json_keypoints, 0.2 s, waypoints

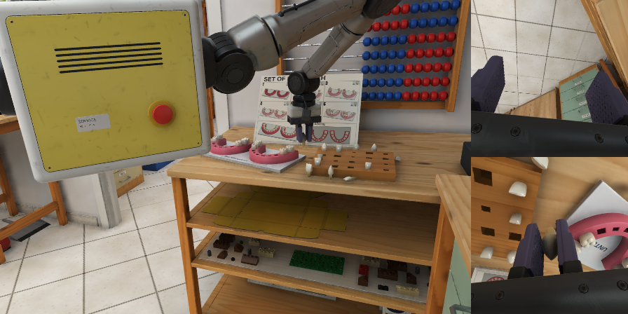R 224 -544 894, 0 0 -100, 30 95 -1, 18. L 448 15 1140, 0 0 -100, 0 -100 0, 94. Base. Camera -673 17 1196, 89 -32 -32, -36 -93 -6
{"right": {"points": [224.5, -543.1, 1013.8, 218.5, -561.7, 893.9, 229.8, -525.6, 893.7]}, "left": {"points": [448.4, 15.1, 1260.3, 448.3, -41.8, 1140.3, 448.3, 72.2, 1140.3]}, "base": [0.0, 0.0, 0.000]}

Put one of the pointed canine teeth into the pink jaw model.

{"right": {"points": [329.0, -471.9, 1001.8, 323.2, -486.8, 881.9, 334.9, -458.4, 881.7]}, "left": {"points": [448.6, 15.4, 1260.3, 448.6, -41.7, 1140.3, 448.5, 72.3, 1140.3]}}
